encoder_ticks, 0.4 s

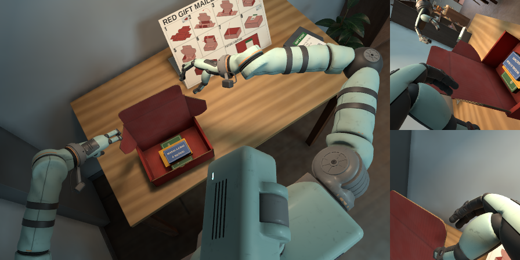R joints 73 75 -51 120 78 -41 81, 523 -95 1089, 10 66 -75, 93 20 30, 42, tips 13 12 105, 18 66 106, 4 67 105. L joints 56 73 -31 105 130 -67 -34, 519 201 1027, 32 -20 -93, -8 97 -24, 59, tips 13 -3 105, 18 -75 105, 3 -75 105. Torso joints 217. Base. Camera 53 77 1811, 41 -13 -90, -53 -84 -12
2881,2898,1471,3418,2938,1581,2974,42,13,12,105,18,66,106,4,67,105,2684,2876,1695,3245,3526,1283,1660,59,13,-3,105,18,-75,105,3,-75,105,217,0,0,2048

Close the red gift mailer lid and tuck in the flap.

2882,2885,1486,3437,2884,1506,3196,40,13,13,105,18,66,106,4,67,105,2684,2876,1695,3246,3524,1284,1661,59,13,-3,105,17,-74,105,3,-75,105,217,0,0,2048
